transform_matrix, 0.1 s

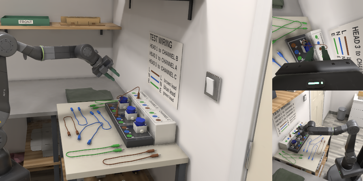R 638 -242 213, 70 -28 -65, 42 -57 70, 27. Base. Camera -481 -1269 636, 75 59 -31, 63 -78 4
matrix: 0.572 0.423 0.703 0.638 0.771 -0.570 -0.285 -0.242 0.280 0.704 -0.652 0.213; gripper: 0.027
base: 0.000 0.000 0.000

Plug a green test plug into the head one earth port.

matrix: 0.383 0.643 0.663 0.674 0.923 -0.240 -0.301 -0.213 -0.035 0.727 -0.686 0.196
